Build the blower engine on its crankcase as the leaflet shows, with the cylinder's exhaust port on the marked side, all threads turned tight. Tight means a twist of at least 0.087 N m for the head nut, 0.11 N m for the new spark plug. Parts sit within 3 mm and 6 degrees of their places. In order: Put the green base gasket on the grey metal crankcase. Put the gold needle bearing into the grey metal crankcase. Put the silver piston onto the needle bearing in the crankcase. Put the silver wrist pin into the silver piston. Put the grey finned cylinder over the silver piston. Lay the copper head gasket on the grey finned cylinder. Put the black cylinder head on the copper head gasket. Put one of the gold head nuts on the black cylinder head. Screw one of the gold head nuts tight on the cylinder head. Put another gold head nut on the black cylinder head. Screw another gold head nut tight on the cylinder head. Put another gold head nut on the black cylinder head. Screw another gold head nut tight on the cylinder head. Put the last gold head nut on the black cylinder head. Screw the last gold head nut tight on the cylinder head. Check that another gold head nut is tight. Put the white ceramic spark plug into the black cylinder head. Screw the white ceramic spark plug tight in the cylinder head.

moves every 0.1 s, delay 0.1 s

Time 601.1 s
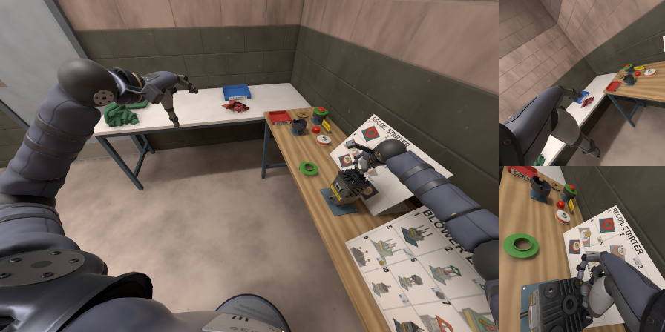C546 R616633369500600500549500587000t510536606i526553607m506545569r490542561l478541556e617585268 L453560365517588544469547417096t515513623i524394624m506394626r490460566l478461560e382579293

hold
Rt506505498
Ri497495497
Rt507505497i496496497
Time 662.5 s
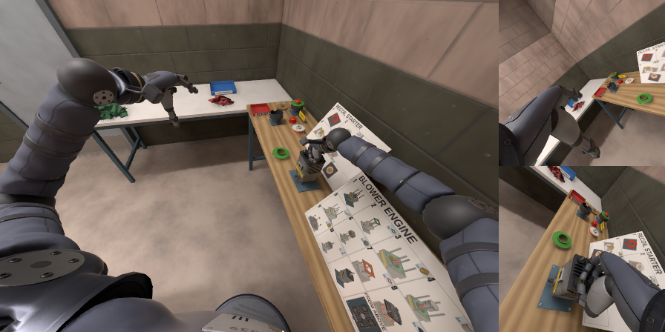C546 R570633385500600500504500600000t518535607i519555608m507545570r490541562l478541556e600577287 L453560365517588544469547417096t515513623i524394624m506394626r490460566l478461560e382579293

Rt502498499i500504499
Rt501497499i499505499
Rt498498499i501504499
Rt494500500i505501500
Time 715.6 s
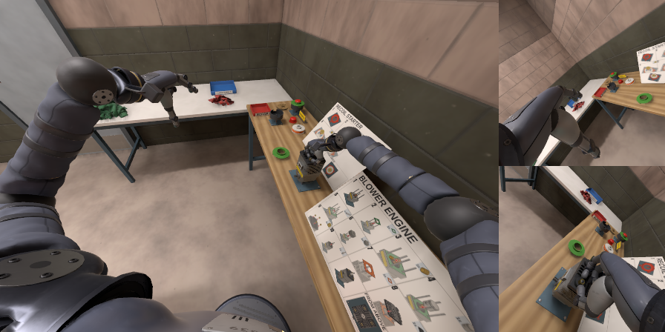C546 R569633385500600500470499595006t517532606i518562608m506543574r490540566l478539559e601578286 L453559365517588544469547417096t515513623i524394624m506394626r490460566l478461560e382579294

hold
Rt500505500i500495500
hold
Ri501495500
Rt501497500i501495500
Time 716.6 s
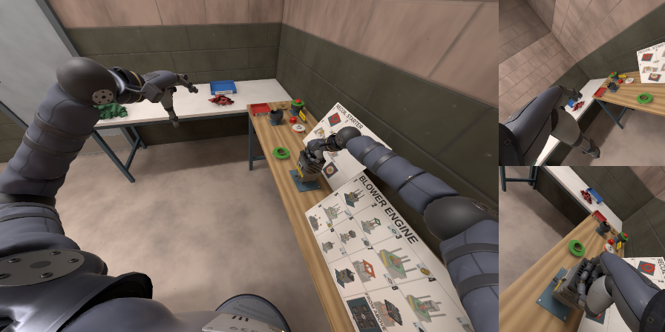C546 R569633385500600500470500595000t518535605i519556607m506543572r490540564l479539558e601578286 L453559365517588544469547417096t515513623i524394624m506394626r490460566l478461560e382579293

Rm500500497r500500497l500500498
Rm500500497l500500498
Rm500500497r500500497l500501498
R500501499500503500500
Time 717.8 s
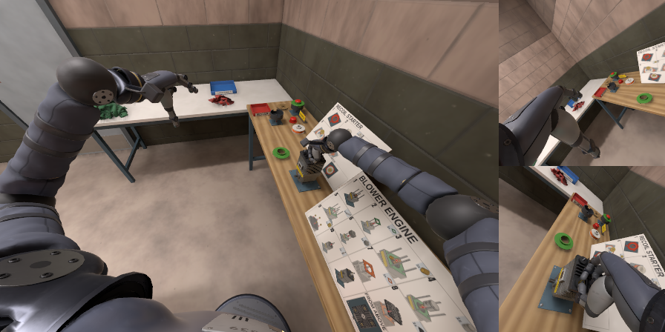C546 R569633385500600501504499600000t517536606i518557608m506544563r490542556l478542551e601576287 L453559365517588544469547417096t515513623i524394624m506394626r490460566l478461560e382579294

R501501499500517500500
R501501499500517500500
R501501499500517500500
R501501499500515500500
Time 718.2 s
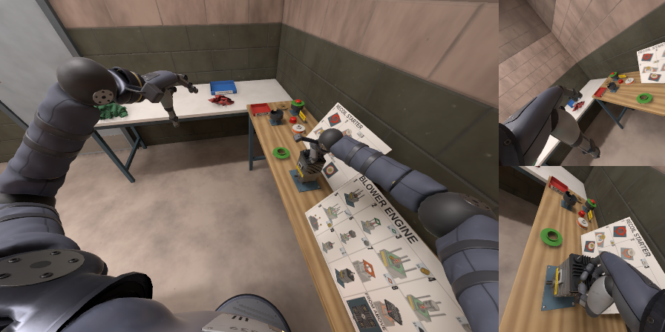C546 R569633385500600501530499595000t516536606i518557608m506545563r490542556l478542551e598577288 L453559365517588544469547417096t515513623i524394624m506394626r490460566l478461560e382579294

R501501499500511500500
R501501499499508500500
R501501499499507500500
R501501499500507500500
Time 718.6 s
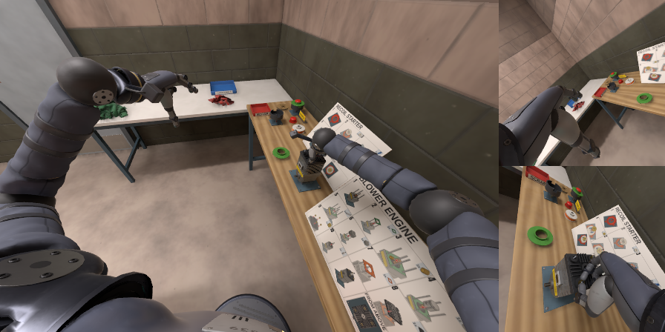C546 R569633385500600501546499589000t516536606i518557608m506545563r490542556l478542551e595577290 L453559365517588544469547417096t515513623i524394624m506394626r490460566l478461560e382579294

R501501499500507500500
R501501499500507500500e495497504
R501501499499507500500
R501501499499507500500
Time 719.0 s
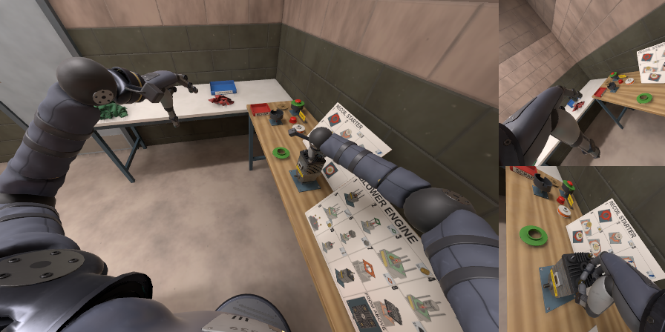C546 R569633384500600501555499583000t516536606i518557608m506545563r490542556l478542551e593577291 L453560365517588544469547417096t515513623i524394624m506394626r490460566l478461560e382579294

R501501499500507500500
R501501499500507500500
R501501499500507500500
R501501499500507500500
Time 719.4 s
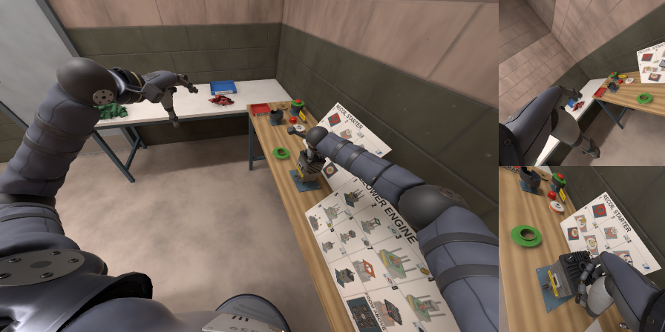C546 R569633384500600500564500577000t515536606i518557608m506545563r490542556l478542551e590577292 L453560365517588544469547417096t515513623i524394624m506394626r490460566l478461560e382579294

R501501499500507500500
R500501499500507500500
R500501499500507500500
R500501499499507500500
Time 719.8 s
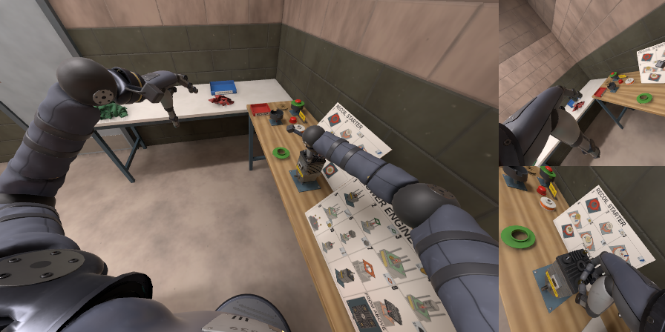C546 R569633384500600501572499570000t515536606i518557608m506545563r490542556l478542551e587577294 L453560365517588544469547417096t515513623i524394624m506394626r490460566l478461560e382579294

R500500499500507500500t505517490r500501500
R500500500500506500500
R500500500500506500500t505515491i504484489
R500500500500505500500t504513493i503487491
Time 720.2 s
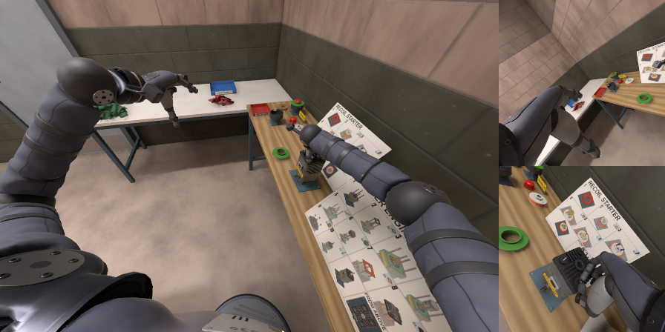C546 R570633384501600500579499562000t516536606i518556608m506545563r490543556l478542551e584577295 L453560365517588544469547417096t515513623i524394624m506394626r490460566l478461560e382579294

Rt504509495i502491494m500500499r500501499l500500499
Ri502490494
Rt503507496i501492495
Rt503509495i502491494m500500501
Rt501505498i501495498
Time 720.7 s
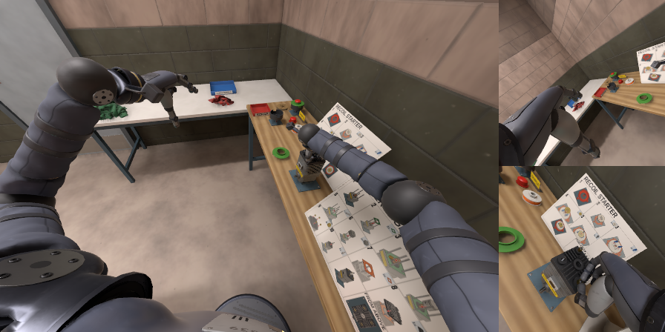C546 R570633384501600500581499558000t517535606i519556608m506545562r490544555l478542550e583577296 L453559365517588544469547417096t515513623i524394624m506394626r490460566l478461560e382579294

Rt499500500i500500501m500500501
Rt500498500i500502500m500500499
R499501501t500497500i500503500m500500499
Rt501496500i500504499
Rt500497500
Rt500499500i499503500m500499502r500499502l500499501
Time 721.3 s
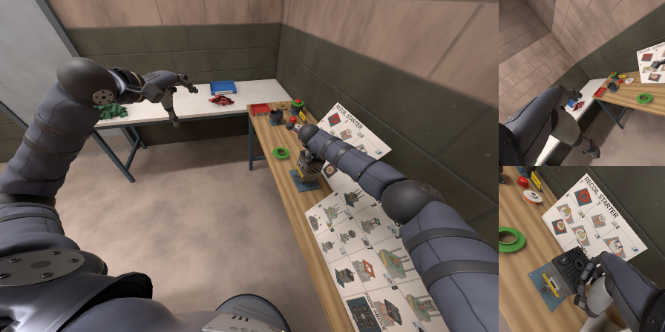C546 R569633384500600500581499558005t517533606i519559608m506545562r490544555l478542550e583577295 L453560365517588544469547417096t515513623i524394624m506394626r490460566l478461560e382579294

Rm500498506r500497503l501498505
Rm500498507r500498507l501499504
Rm500499507r500499504l501499506
Rm500500506r500500502
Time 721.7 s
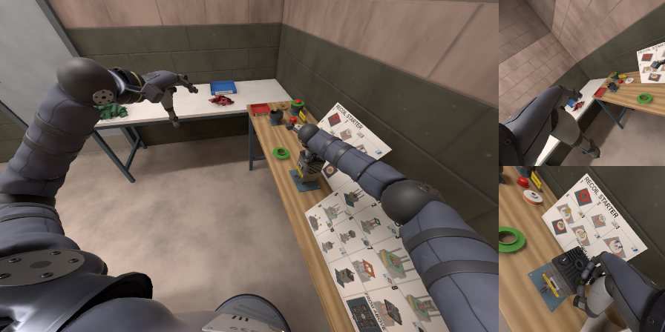C546 R569633384501600500581499558006t517531606i518562608m506543567r490541559l478540554e583577295 L453559365517588544469547417096t515513623i524394624m506394626r490460566l478461560e382579294

Rm500501505r500500502l500500503
Rm500500502l500500502
R500499500500498500500m500501502r500500502
R500500500500493500500r500500502
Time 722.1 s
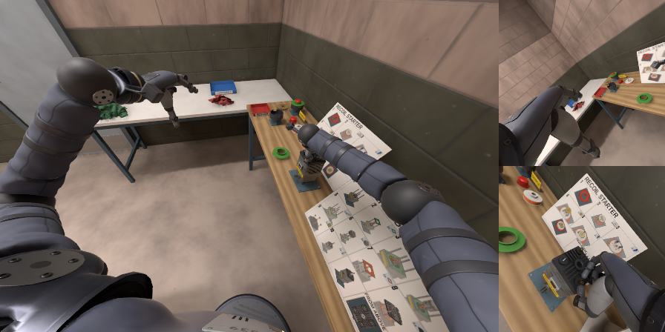C546 R569633384501600500581499558006t517531606i518562608m506543573r490541562l478540558e583577295 L453560365517588544469547417096t515513623i524394624m506394626r490460566l478461560e382579294

R500500500500487500500r500500502l501500501
R501500500500481501500m500500501r500500502
R501500500500477501500e523498491
R501500500500474500500r500499501l500499501
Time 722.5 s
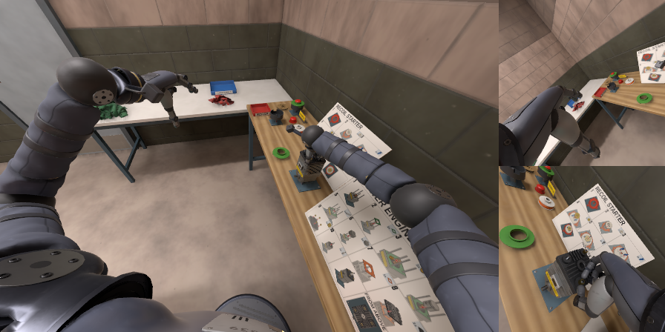C546 R569633384500600500569500573007t517531606i518562608m506544574r490541565l479540559e588577293 L453560365517588544469547417096t515513623i524394624m506394626r490460566l478461560e382579293

R500499501500474500500r500499501
R500500501500477500500
R500500500500481501500
R500500500500486501500
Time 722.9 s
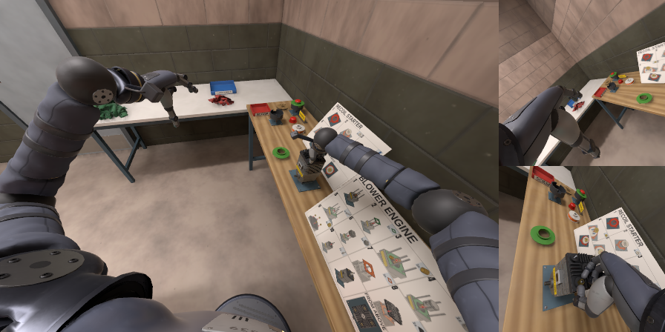C546 R569633384501600500537500593006t517531606i518562608m506543574r490540566l478539560e596577289 L453559365517588544469547417096t515513623i524394624m506394626r490460566l478461560e382579294

R500500500500491500500
hold
hold
hold
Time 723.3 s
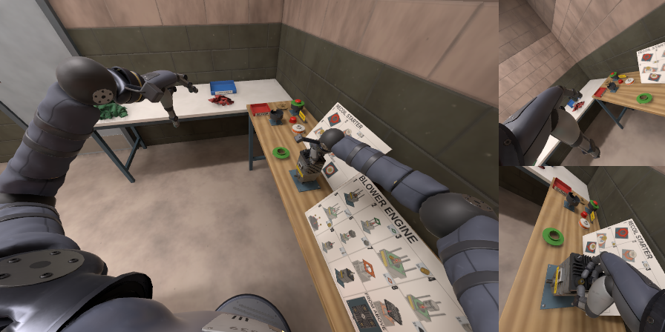C546 R569633384500600500523500597006t517531606i518562608m506543574r490540566l478539560e599577288 L453559365517588544469547417096t515513623i524394624m506394626r490460566l478461560e382579294

Rt501505501i501495500
hold
Ri501494499
Rt500501500i500494500
Rt500501498i500496498m500500499l501500499
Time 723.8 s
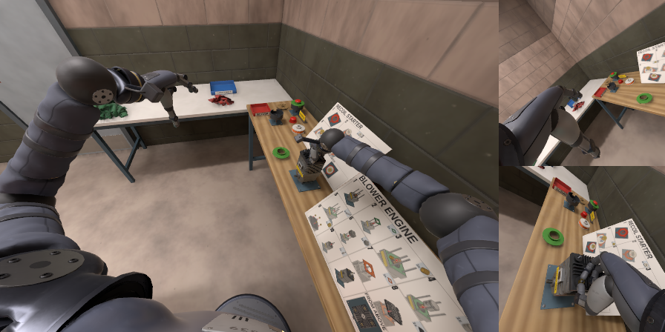C546 R569633384500600500523500597000t518535607i519558608m506543574r490540566l478539560e599577288 L453559365517588544469547417096t515513623i524394624m506394626r490460566l478461560e382579294

Rt501508494i502490494m500500497r500500498l501501498
Rt502516490i504484488r500500497l501500497
Rt502517490i504483488m500500497
Ri504482488m500500497r500500497l500500497
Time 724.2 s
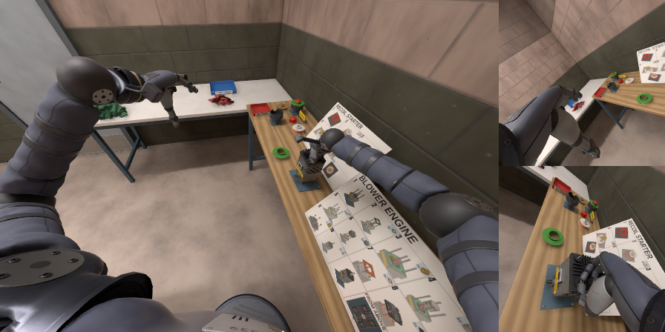C546 R570633384500600500523500597000t518536606i519556608m506544572r490540564l479539558e599577288 L453559365517588544469547417096t515513623i524394624m506394626r490460566l478461560e382579294

Rt502517490m500500497r500500497
Rm500500497l501500498
Rm500500497r500500497l501501498
hold
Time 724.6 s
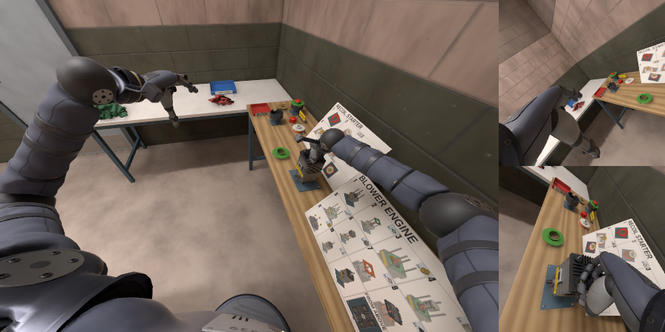C546 R570633385500600500523500597000t518536606i518556609m507544568r490540561l479539555e599577288 L453559365517588544469547417096t515513623i524394624m506394626r490460566l478461560e382579294

R499500499500501500500t502517489m500500497r500501497l500500498
R499500499500503500500m500500497l500500498
R499500499500506500500
R499500499500507500500
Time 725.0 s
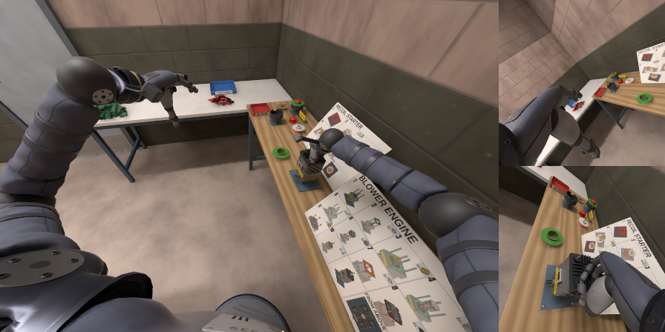C546 R569633385500600500527500596000t517536606i518556609m507544564r490541558l479540552e598577288 L453559365517588544469547417096t515513623i524394624m506394626r490460566l478461560e382579294

R499500499500507500500m500501499r499501499l500501499
R500500499500507500500
R500500499500507500500
R500500499500507500500i504482487r500501499l500501499e496497503
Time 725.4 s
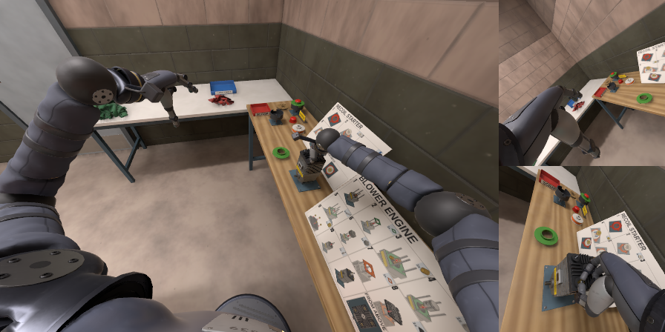C546 R570633384500600501537499593000t517536606i519556609m507545563r490541557l479541551e597577289 L453559365517588544469547417096t515513623i524394624m506394626r490460566l478461560e382579294

R500500499500507500500
R500500499500507500500
R500500499499507500500
R500500499499506500500
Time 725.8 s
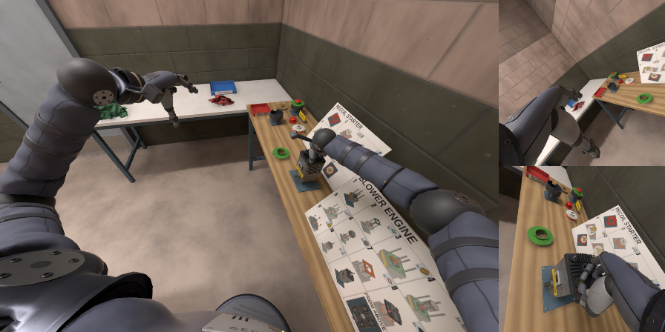C546 R569633384500600501546499589000t516536606i519556609m507545563r490542556l478542551e595577290 L453560365517588544469547417096t515513623i524394624m506394626r490460566l478461560e382579293

R500500499500504500500
R500500499500503500500
R500500499500503500500
R500500499500503500500
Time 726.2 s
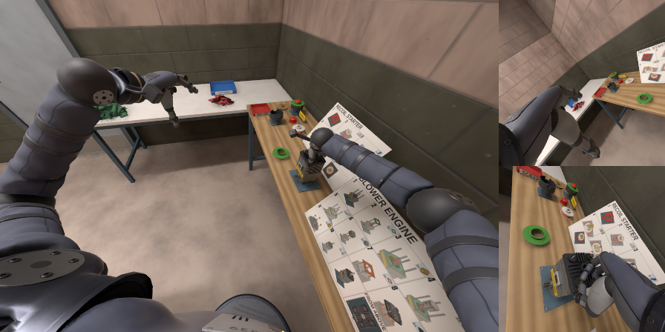C546 R569633384500600500551500586000t515536606i519556609m507545563r490542556l478542551e594577290 L453560365517588544469547417096t515513623i524394624m506394626r490460566l478461560e382579293

hold
R500500499500502500500t506518489r500501500
R500500499500503500500
R500500499500503500500
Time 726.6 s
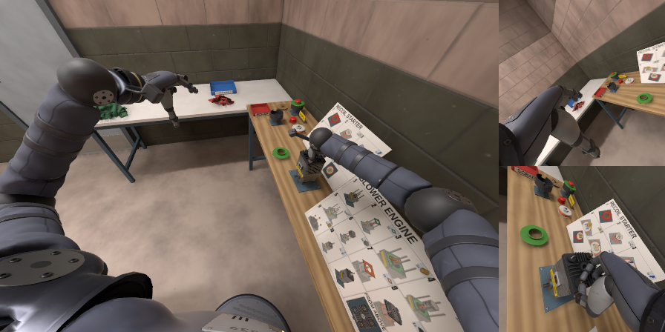C546 R569633384500600501554499584000t515536606i519556609m507545563r490542556l478542551e593577291 L453560365517588544469547417096t515513623i524394624m506394626r490460566l478461560e382579293

R500500499500503500500
hold
R500500499500502500500
R500500499500503500500
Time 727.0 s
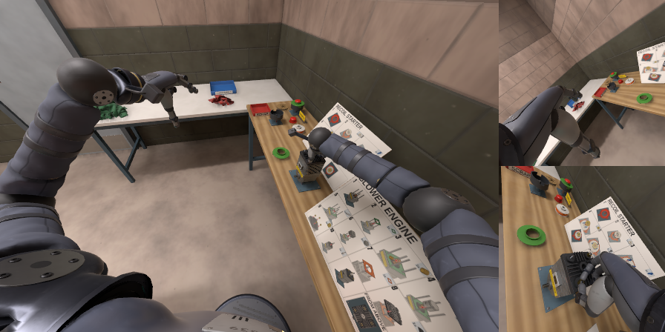C546 R570633384500600501557499582000t516536606i519556609m507545563r490543556l478542551e592577291 L453560365517588544469547417096t515513623i524394624m506394626r490460566l478461560e382579293

R500500499500503500500
R500500499500503500500
hold
R500500499500502500500
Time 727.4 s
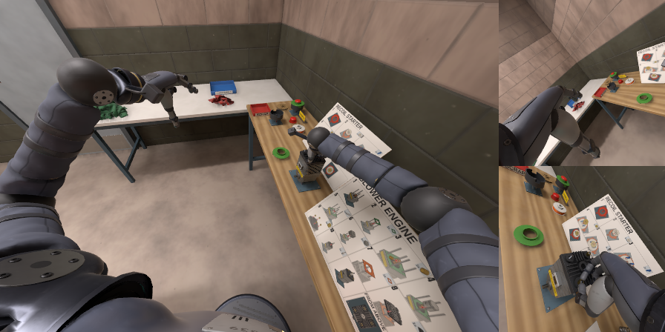C546 R570633384500600501560499580000t516536606i519556609m507545563r490543556l478542551e592577292 L453560365517588544469547417096t515513623i524394624m506394626r490460566l478461560e382579293

R500500499500503500500
R499500499500503500500
R499500499500503500500
hold
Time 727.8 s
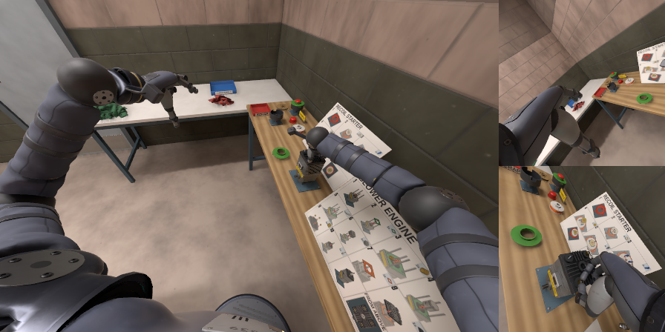C546 R570633384500600501563499578000t516536606i519556609m507545563r490543556l478542551e591577292 L453560365517588544469547417096t515513623i524394624m506394626r490460566l478461560e382579293

R499500499500502500500
R499500499500503500500
R499500499500503500500
hold
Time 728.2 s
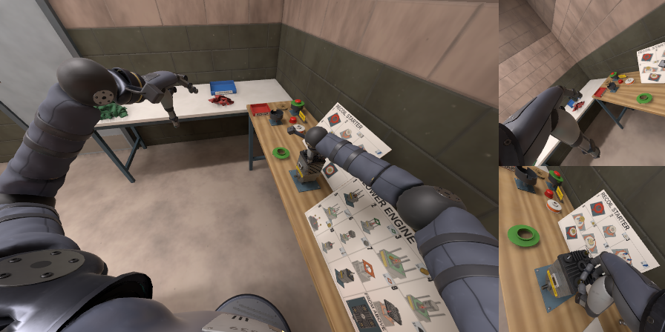C546 R570633384500600501566499576000t516536606i519556609m507545563r490543556l478542551e590577292 L453560365517588544469547417096t515513623i524394624m506394626r490460566l478461560e382579293

hold
Rt503509495i502490494
Rt499500500i500499500
Rt500498500i500501500
Rt500497500i499503500
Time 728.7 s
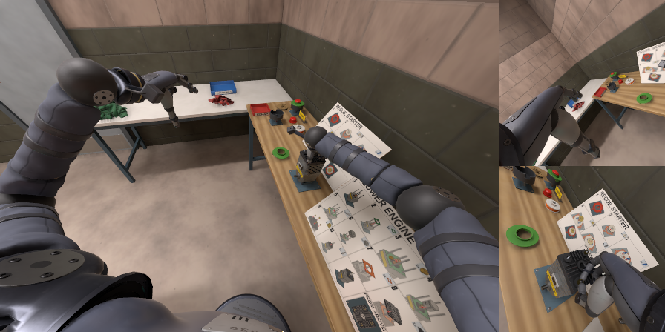C546 R570633384500600501566499575000t516536606i519556609m507545563r490543556l478542551e589577292 L453560365517588544469547417096t515513623i524394624m506394626r490460566l478461560e382579293

Rt500495501i499504500
R500500500t500497500i499505499m500499502r500499502l500499502
Rt501499500m500499505r500498505l501499504
Rm500499507r500499505l501498505
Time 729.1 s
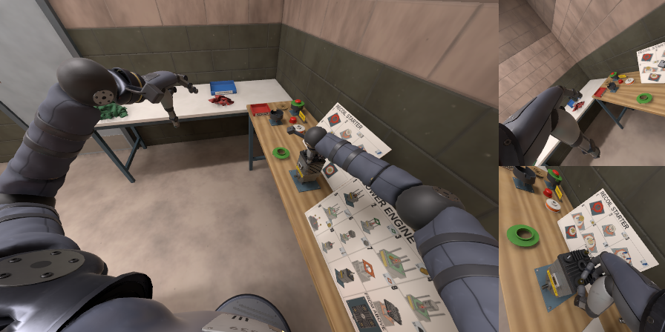C546 R569633384500600501566500575006t516532607i518561609m507544564r490543556l478541551e590577293 L453560365517588544469547417096t515513623i524394624m506394626r490460566l478461560e382579294

Rm500500506r500499503l501498503
Rt501500500m500500506r500500502l500499504
Ri500499500r500500502l500500504
Rr500500503
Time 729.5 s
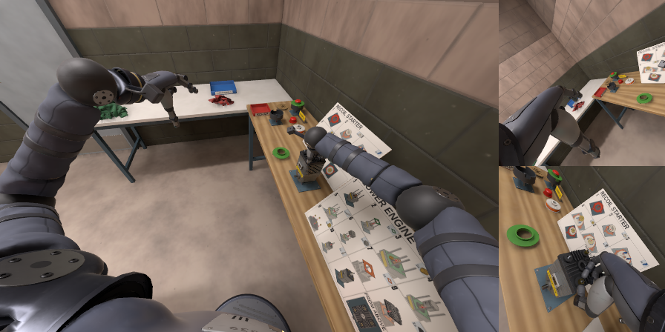C546 R569633384500600501566499575006t517532606i518563608m507543571r490541561l479539556e589577292 L453560365517588544469547417096t515513623i524394624m506394626r490460566l478461560e382579293

hold
R500494500t500496500i500503500r500500502
R500484499m500500501
R504476494t500497500r500499501
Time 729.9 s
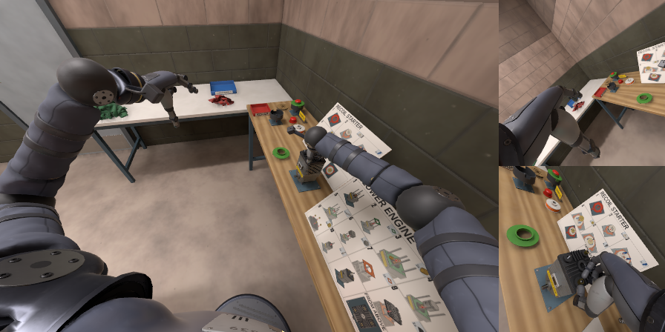C546 R569633384500600501566499575007t517531606i518563608m507543574r490541564l479539559e590577293 L453560365517588544469547417096t515513623i524394624m506394626r490460566l478461560e382579293

R510473486501500499500r500499501e523488491
R518471477503499497500e534487484
R525469468505499496500e542487476
R529467463505498496500
